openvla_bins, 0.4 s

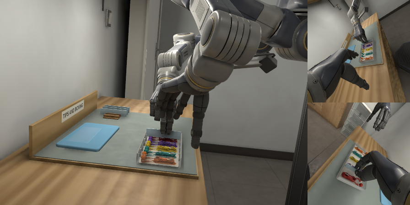R 38 82 879, -10 99 10, -10 9 -99, 0, tips 14 40 123, 23 53 125, 5 53 125, -10 43 56, -22 42 51. L 62 51 602, -14 91 39, 28 41 -87, 96, tips 15 12 123, 21 -106 124, 4 -106 125, -13 -107 122, -28 -104 102. Base. Camera 313, 8 -98 -21

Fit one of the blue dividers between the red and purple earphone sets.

128 134 130 125 128 128 0 128 128 128 128 128 128 128 128 128 128 128 128 128 128 128 128 128 128 128 128 128 255 128 128 128 128 128 128 128 128 128 128 128 128 128 128 128 128 128 128
